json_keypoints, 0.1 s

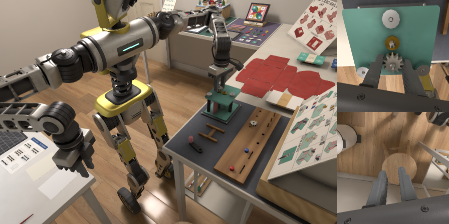R 301 -358 194, 0 0 -100, -50 87 0, 20. L 307 313 133, 0 0 -100, -15 -99 0, 33. Base. Camera 763 -420 715, -57 50 -65, 71 70 -8
{"right": {"points": [300.6, -358.2, 314.3, 310.6, -375.2, 194.2, 290.8, -340.6, 194.3]}, "left": {"points": [306.4, 313.7, 253.1, 302.9, 287.5, 133.1, 310.9, 339.5, 133.0]}, "base": [0.0, 0.0, 0.000]}

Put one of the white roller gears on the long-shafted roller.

{"right": {"points": [300.8, -358.2, 314.2, 310.8, -375.2, 194.2, 291.0, -340.6, 194.2]}, "left": {"points": [306.3, 313.7, 248.1, 305.3, 303.5, 128.1, 308.4, 323.5, 128.1]}, "base": [0.0, -0.1, 0.000]}
